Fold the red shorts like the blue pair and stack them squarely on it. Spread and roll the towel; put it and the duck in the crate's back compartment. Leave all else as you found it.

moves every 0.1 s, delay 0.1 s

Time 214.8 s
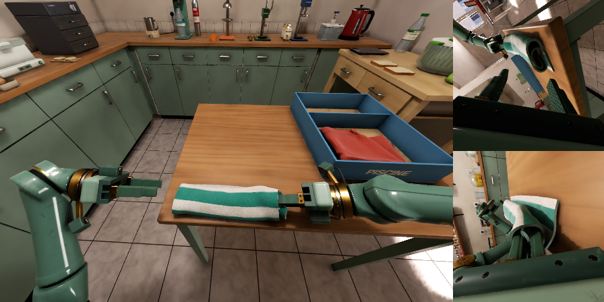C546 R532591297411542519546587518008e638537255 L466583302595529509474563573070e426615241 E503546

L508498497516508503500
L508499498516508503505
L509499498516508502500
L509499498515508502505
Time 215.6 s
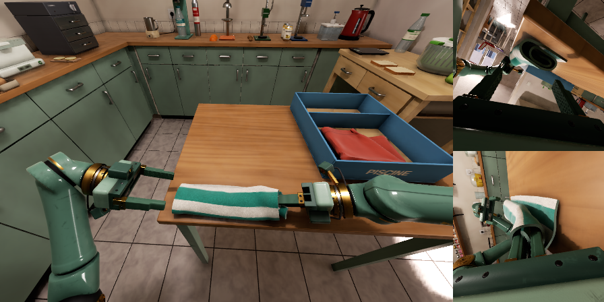C546 R532591297411542519546587518008e638537255 L473583300594533500493521598089e430615246 E503546

L508499498516509502500
L508500499515508501500
L508501499509505501500
L507502499
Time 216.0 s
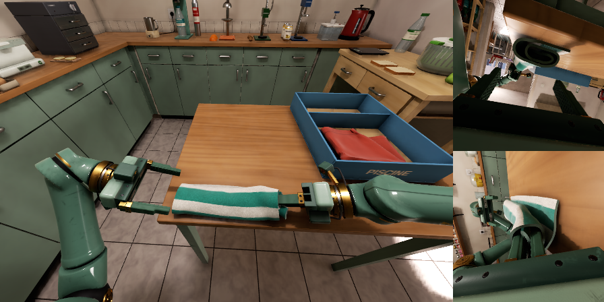C546 R532591297411542519546587518008e638537255 L476583299594535497503501600094e432615249 E503546

L507504499500501500500e511502498
L507507499
L507510499
L507512498
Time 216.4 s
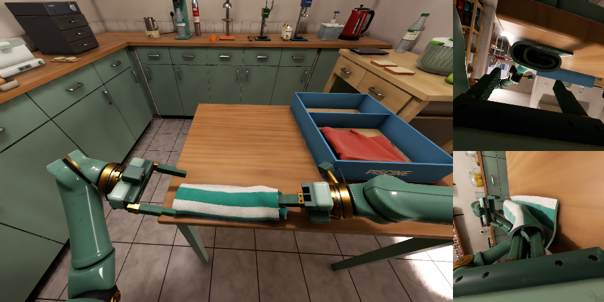C546 R532592297411542519546587518008e638537255 L479586299594535496504501600094e437616247 E503546

L507513498
L507514499500501500500
L507515499
L506514499
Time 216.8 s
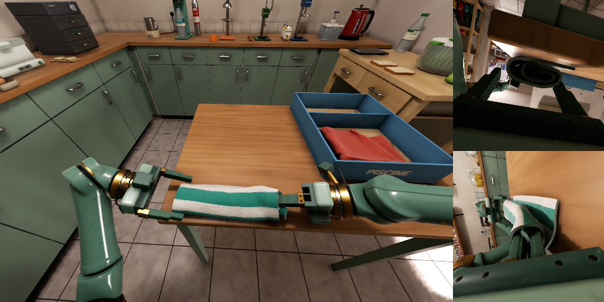C546 R532592297411542519546587518008e638537255 L482592299594535495505501600094e442617243 E503546

L504508499
L501503499
hold
hold
hold
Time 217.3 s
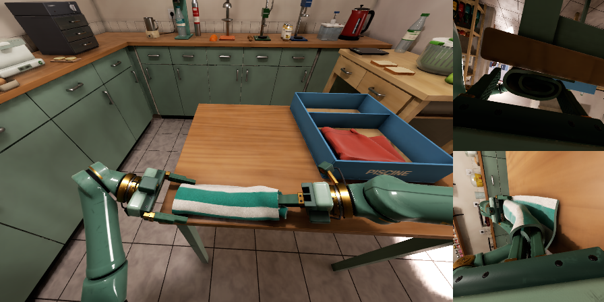C546 R532591297411542519546587518008e638537255 L483595299594535495505501600094e444617242 E503546

hold
L500500500500500500493
hold
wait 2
L500499499500500500493
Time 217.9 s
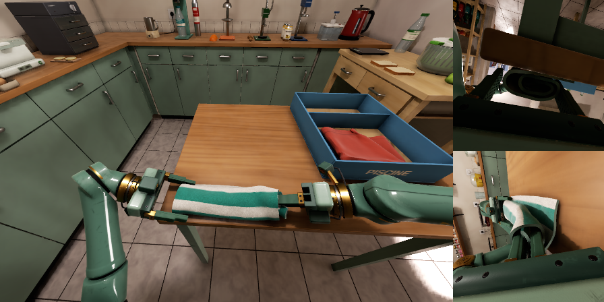C546 R532591297411542519546587518008e638537255 L483595299594535495505501600087e444617242 E503546

hold
hold
hold
L500500500500500500494
hold
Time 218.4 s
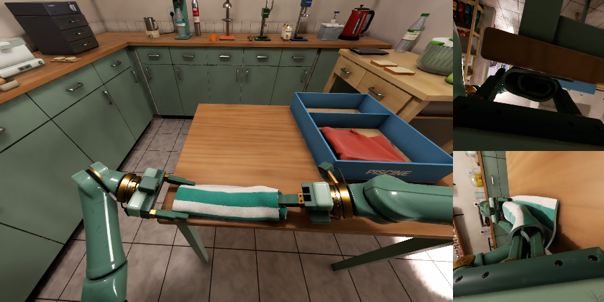C546 R532591297411542519546587518008e638537255 L483595299594535495505501600074e444617242 E503546

hold
hold
L500499499500500500494
L500499498
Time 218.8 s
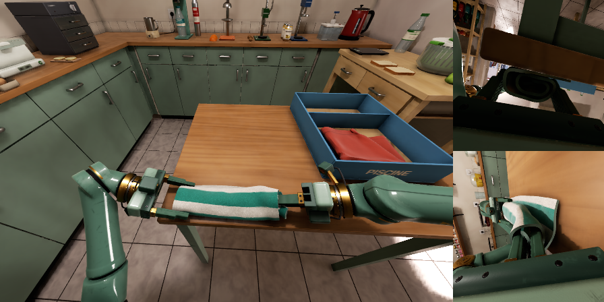C546 R532591297411542519546587518008e638537255 L483595299594535495505501600068e444617242 E503546

L499500497500500500494
L499500497
L500499497500500500494
L500499497
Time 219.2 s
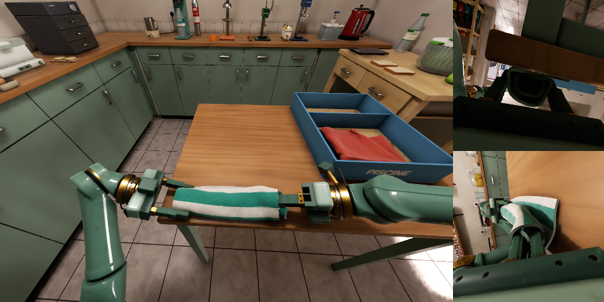C546 R532591297411542519546587518008e638537255 L483595298594535495505501600056e443618241 E503546

L500500497500500500495
L500500497
L500499496500500500494
L499499496
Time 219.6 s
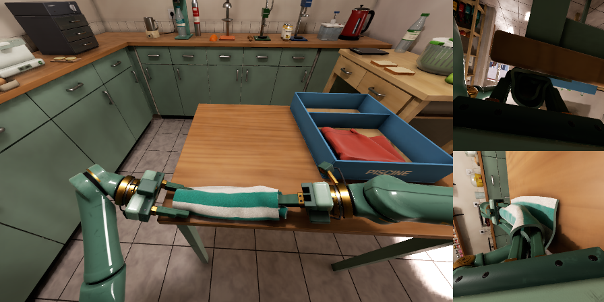C546 R532592297411542519546587518008e638537255 L483595297594535495505501600045e443618240 E503546

L499500496500500500494
L500500497
L500499497500500500494
L500499497
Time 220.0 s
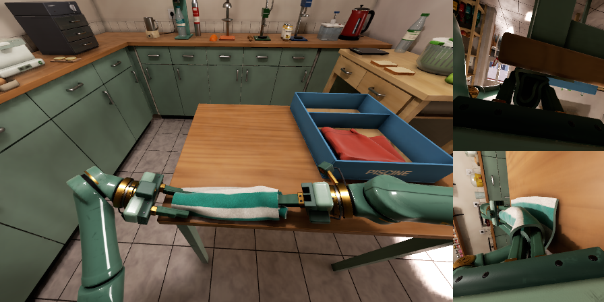C546 R532591297411542519546587518008e638537255 L483595295594535495505501600034e443618239 E503546

L499500497500500500493
hold
L500500498
L500500499500500500490
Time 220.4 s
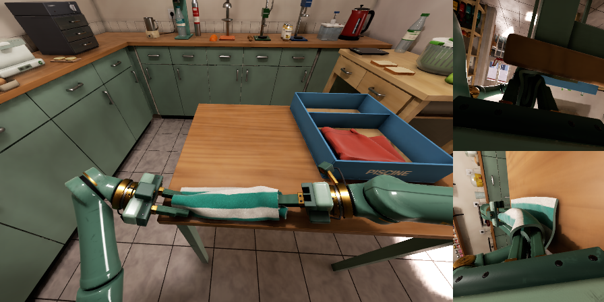C546 R532592297411542519546587518008e638537255 L483595295594535495505501600028e443618238 E503546

L500499499
L499499499500500501490
hold
L500500499
